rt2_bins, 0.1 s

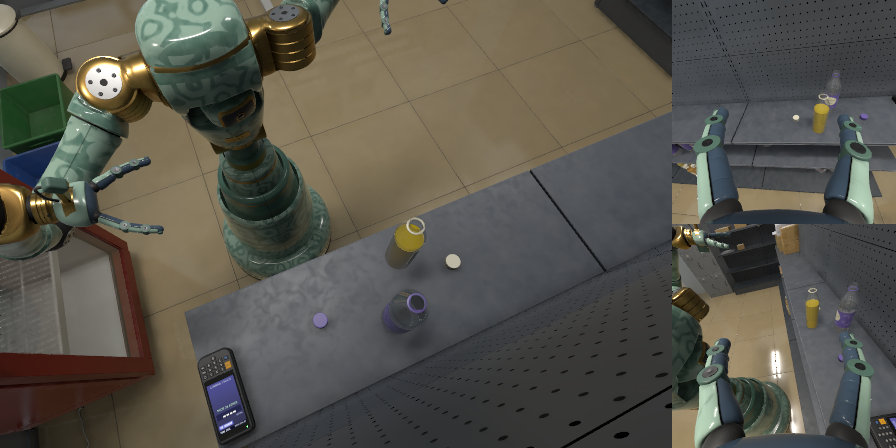R 354 -124 359, 6 95 -32, 99 -10 -11, 83, tips 0 -50 96, 0 49 97. L 219 331 383, 96 11 -25, 6 -98 -18, 83, tips 0 50 96, 0 -49 97. Camera 635 19 750, -35 15 -92, 40 92 0

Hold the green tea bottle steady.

0 128 128 121 128 128 128 0 128 128 128 128 128 128 128 128 121 128 128 128 0 128 128 128 128 128 128
